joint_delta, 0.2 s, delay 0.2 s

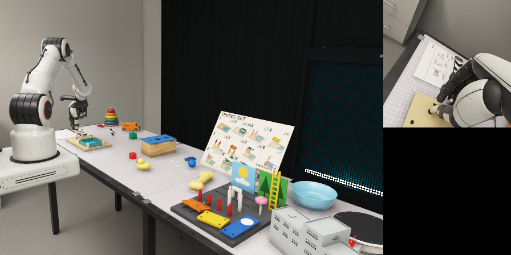R joints -49 47 79 36 30 -74, 483 627 94, 1 1 -100, 17 98 2, 4, tips 21 54 176, 34 77 178, 9 80 177, -14 59 85, -30 57 77. Torso joints 518. Base. Camera -280 -1204 587, 67 70 -25, 73 -68 3

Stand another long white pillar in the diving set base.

R498506494487503512496t500503499i500498499m500498500r500500499l500500500 B500500500
